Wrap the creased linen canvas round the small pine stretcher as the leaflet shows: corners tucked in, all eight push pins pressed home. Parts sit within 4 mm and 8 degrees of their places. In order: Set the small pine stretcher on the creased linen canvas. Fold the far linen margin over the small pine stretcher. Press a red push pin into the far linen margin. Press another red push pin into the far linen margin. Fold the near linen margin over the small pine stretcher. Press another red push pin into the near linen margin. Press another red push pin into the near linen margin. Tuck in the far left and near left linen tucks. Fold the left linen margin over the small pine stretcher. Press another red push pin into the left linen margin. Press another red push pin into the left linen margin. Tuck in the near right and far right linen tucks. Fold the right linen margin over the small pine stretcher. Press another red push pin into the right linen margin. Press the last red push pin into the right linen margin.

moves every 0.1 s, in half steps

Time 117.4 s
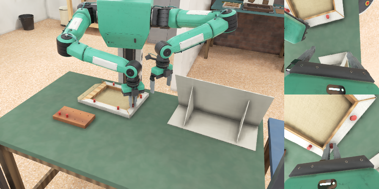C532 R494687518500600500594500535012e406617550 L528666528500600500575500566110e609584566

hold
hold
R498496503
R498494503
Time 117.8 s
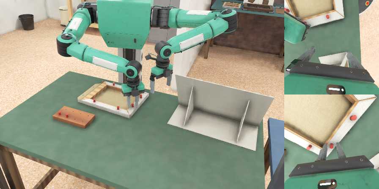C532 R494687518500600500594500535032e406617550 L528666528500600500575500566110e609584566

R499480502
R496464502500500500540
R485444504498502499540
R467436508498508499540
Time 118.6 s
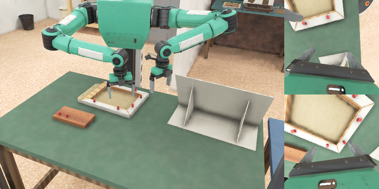C532 R476674521504600499598497520110e386610553 L527666529500600500575500566110e609584565

R390498519500528493500 L444496533e465490467
R391500520500526493500 L421498547e445484453
R389500520501526496500 L407498556
R387500519501528496500 L402498557
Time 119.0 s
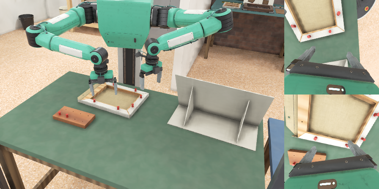C532 R456674524508600498600492503110e363610563 L515666536500600500575500566110e599581557

R391498517499528494500 L403498555501500498500
R399502516499524494500 L404498557e407490445
R425512512501518496500 L404500557e400490450
R454522509501512498500 L404500557e397494455
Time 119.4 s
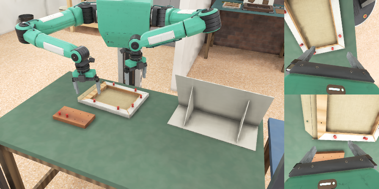C532 R434675527511599495598488485110e346611576 L495666547502600500575498566110e579579545

R481526506 L404500557502502501500e393496460
R496524502 L406498555
L406498555
L407498556
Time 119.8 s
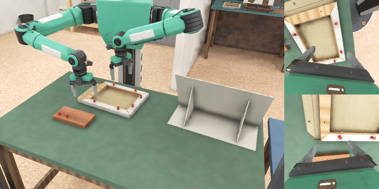C532 R430680528512599496597488481110e344613577 L473666560502600501575498566110e556578538

R500498503 L406498558
L407500556502500501500
L406500558e387506499
L406498558500500500500
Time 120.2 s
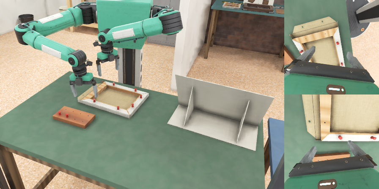C532 R430680528512599496597488481110e344613577 L453666572502600502575497566110e532579536

L407498556500500500500
L412506552
R503498502 L431528541
L453552530
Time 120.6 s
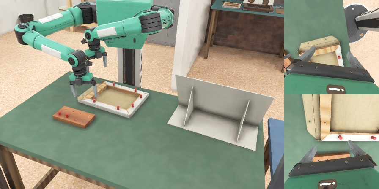C532 R430680528512599496597488481110e344613577 L436667581503600502575497566110e510582539

L478570516
L495574506
L503556500
L503534500
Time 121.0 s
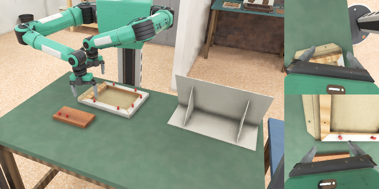C532 R430680528512599496597488481110e344613577 L432683584502600502575497566110e504591540

L502514501500500500500
hold
L503498502
hold
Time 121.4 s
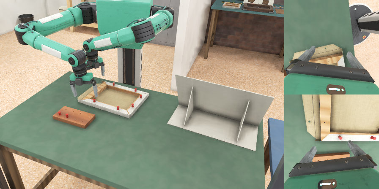C532 R430680528512599496597488481110e344613577 L432685584503600502575497566110e504593540

hold
hold
R504498501
R506498502 L504500501
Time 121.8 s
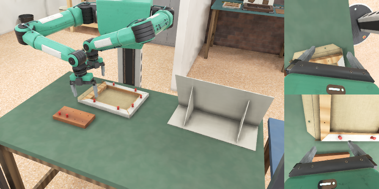C532 R430680528512599496597488481110e344613577 L432685584503600502575497566110e504593540

hold
L504498501
hold
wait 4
R503484500
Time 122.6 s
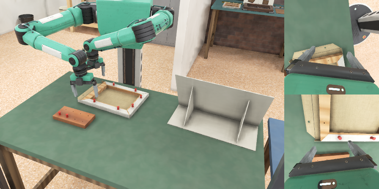C532 R431680528512599496597488481110e344613577 L432685584503600502575497566110e505592539

R507468500500500500460
R530462497499494502460
R556466494500486503460
R583480488501480506460e566490444
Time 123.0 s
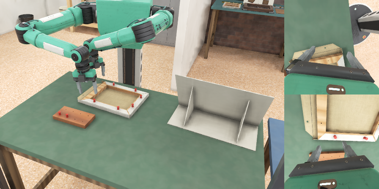C532 R434675527511599496598488484074e348611573 L432685584503600502575497566110e505592539

R599494486501476506460e583496437
R605502485501476506460e592500438
R607504486501474506474e600500441
R604504487498474506500e601502450 Le499496502
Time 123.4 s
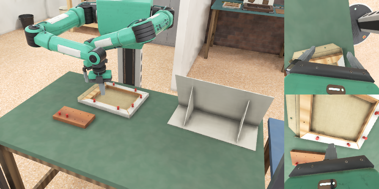C532 R454674524508600498600492500000e367610560 L432685584503600502575497566110e505593539

R605504488498474506500
R604502487501476506500
R604502487501476506500
R604504487499476504500
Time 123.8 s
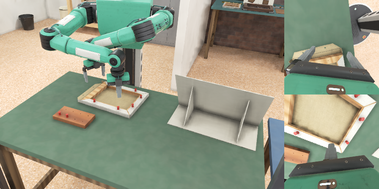C532 R478675520503600500598497521000e389610552 L432685584503600502575497566110e504592540

R594506487499478504500
R569512491499484504500
R541518495499488502500
R516522499
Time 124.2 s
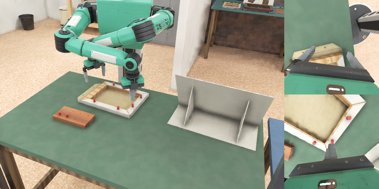C532 R493678518500600500594500533000e406612549 L433685584502600502575497566110e504592540

R503520500
R500512503
hold
R500498503
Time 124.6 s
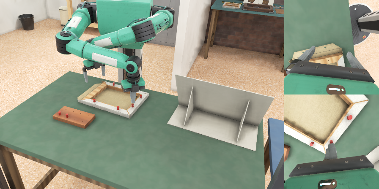C532 R494681518500600500594500534000e407613549 L433685584503600502575497566110e504592540

hold
hold
R500498503
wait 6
R498508503
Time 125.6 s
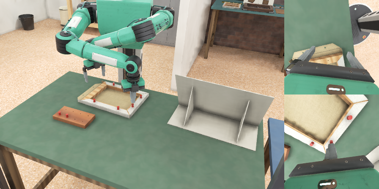C532 R494681518500600500594500534000e406613549 L433685584503600502575497566110e504592540

R496518505
R499522504
R500518503
R502516501499500502500
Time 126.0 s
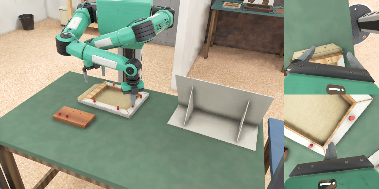C532 R493684518500600500594500534000e406615550 L433685584503600502575497566110e504592540

R499516502
R499522502
R499524502
R499520502
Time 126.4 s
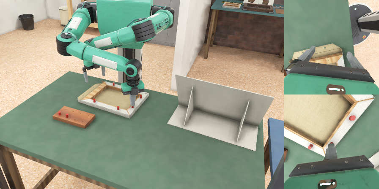C532 R493686518500600499594500534000e407616550 L432685584503600502575497566110e504592540

hold
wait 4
R499502502
R499480502500500500540
R490448503500502500540
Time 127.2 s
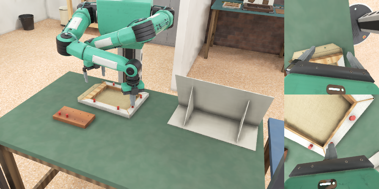C532 R493685518500600500594500534000e406615550 L433685584503600502575497566110e504592540

R475424507500504500540
R442438512500514497540
R411468514501524496540
R391490514501528496540
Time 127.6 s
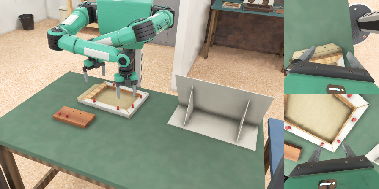C532 R485674520501600499596499527071e393609551 L433685584502600502575497566110e504592540

R387496516501530496529
R387498519501530496500
R387500519502528497500
R388500518502528497500
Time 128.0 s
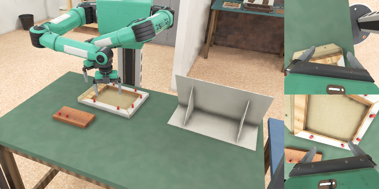C532 R458673523505600499600495504110e369609559 L432685584503600502575497566110e504592540

R388500518502528497500
R391502517501528496500
R399510516500526497500
R432532512501518498500
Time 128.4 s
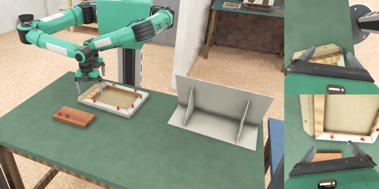C532 R435674526508600498598491484110e349610572 L432685584503600502575497566110e504592540

R467550508
R490548503502502501500
R499532502
R502514501
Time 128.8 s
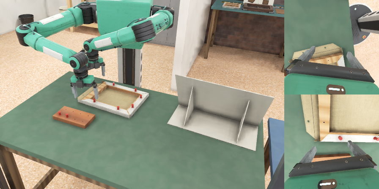C532 R431683527509600499598491480110e347614575 L433685584503600502575497566110e504592540

hold
hold
hold
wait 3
R504498501
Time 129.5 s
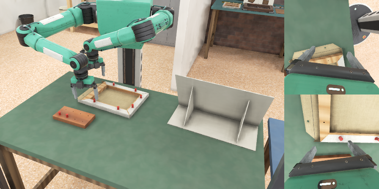C532 R431684527509600499598491480110e347615575 L432685584503600502575497566110e504592540

hold
hold
hold
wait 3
R502512501497500500500 L503526502
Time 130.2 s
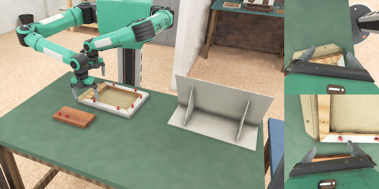C532 R431684527509600499598491480110e347615575 L432685584503600502575497566110e504592540

R502524501497502500500e504506498 L504552501500502503500
R502530504 L503554502
R503524502500504500500 L501536498
R509514509500518500500 L495518489
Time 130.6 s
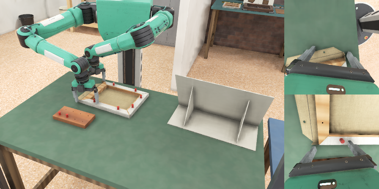C532 R431690527508600498597491477110e348616575 L432695583502600502576497565110e503598540

R512504514500532500500 L491508479
R517500515500534500500 L493502475500506500500
R517500510500530500500 L496500478500510500500
R515506506500520503500 L500504483500512500500
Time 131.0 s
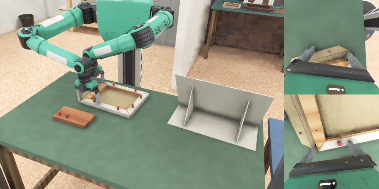C532 R434690529508600496589491456110e348618574 L431696578502600502579497562110e504599539

R510510503502510507500 L504508491500510500500
L504506498500508500500
R500510503 L503506500
R500510503
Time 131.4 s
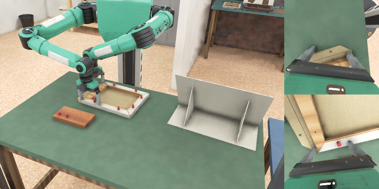C532 R435691529506600496588492454110e350618573 L431696578501600502581498559109e504599539

hold
R500510503
hold
L504504501501498498500
R503510502 L510504500501492498500
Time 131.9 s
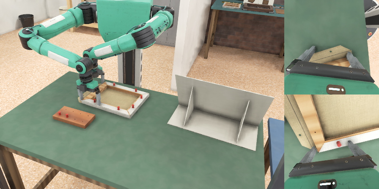C532 R435691529507600496588492454109e350619573 L431696578501600502581498559110e505599539

R504510501 L514500498502486497500
L515492496501488498500
R504510501 L508488499498496499500
L500490500498508499500
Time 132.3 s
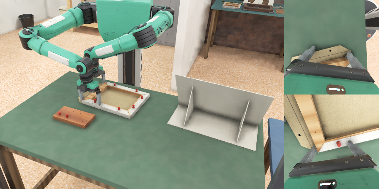C532 R436691529507600496588492454109e350619573 L432695577501600502578498563110e506598539

L496498502501512498500
L497508500501510498500
L502512501502502497500
L506508502501492498500
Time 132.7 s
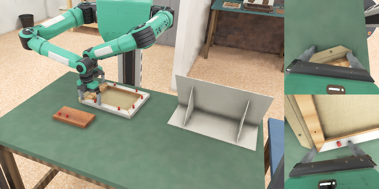C532 R436691529507600496588492454109e350619573 L431696577502600502581497559110e505599539

L509502501501486498500
L510498500500488500500
L508494499
L504490501498498503500
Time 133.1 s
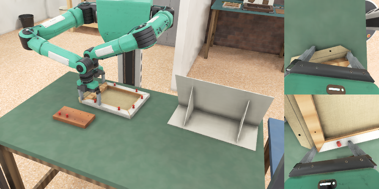C532 R436691529507600496588492454109e350619573 L432696577501600502577498563110e506599539

L504488501494496505500
L504488501491494509500
L506486499491494509500
L507484498491494509500
